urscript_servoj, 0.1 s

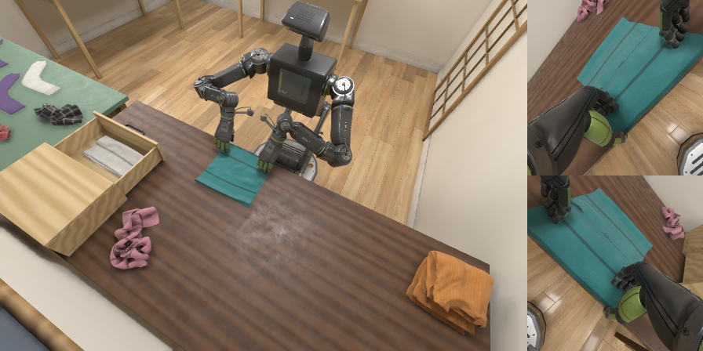R joints 63 42 -55 118 57 -96 50, 452 -148 20, -17 -4 -99, 96 21 -17, 45, tips 15 17 124, 21 77 125, 4 76 125, -13 78 122, -27 79 109. L joints 62 25 -55 113 47 -104 53, 454 60 20, -16 4 -99, -96 22 16, 45, tips 15 -17 125, 21 -77 125, 4 -77 125, -12 -77 122, -28 -80 109. Torso joints 245. Base. Camera 1057 329 886, -51 -24 -83, -49 87 5
servoj([1.0992, 0.7371, -0.9636, 2.0622, 0.9918, -1.6759, 0.8702]) # right
rq_move(137) # right
set_thumb([0.015, 0.017, 0.124]) # right
set_index([0.021, 0.077, 0.125]) # right
set_middle([0.004, 0.076, 0.125]) # right
set_ring([-0.013, 0.078, 0.122]) # right
set_little([-0.027, 0.079, 0.109]) # right
servoj([1.0772, 0.4310, -0.9605, 1.9780, 0.8239, -1.8215, 0.9321]) # left
rq_move(136) # left
set_thumb([0.015, -0.017, 0.125]) # left
set_index([0.021, -0.077, 0.125]) # left
set_middle([0.004, -0.077, 0.125]) # left
set_ring([-0.012, -0.077, 0.122]) # left
set_little([-0.028, -0.080, 0.109]) # left
set_torso([0.245])
set_base([0.000, 0.000, 0.0000])

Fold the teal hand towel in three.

servoj([1.0956, 0.7372, -0.9657, 2.0608, 0.9892, -1.6730, 0.8694]) # right
rq_move(136) # right
set_index([0.021, 0.076, 0.125]) # right
set_middle([0.004, 0.077, 0.125]) # right
servoj([1.0745, 0.4317, -0.9623, 1.9772, 0.8242, -1.8212, 0.9317]) # left
set_middle([0.004, -0.076, 0.125]) # left
